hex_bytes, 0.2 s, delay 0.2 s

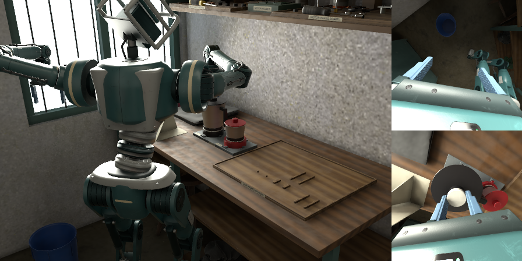R 67 558 1839, 0 100 0, 96 0 -28, 42. L -644 494 1608, -1 100 -1, 100 0 -7, 110. Base. Camera 779, -1 38 93, 100 3 0

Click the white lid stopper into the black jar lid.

8017FD86D800800800B55800800800800800800000800800800
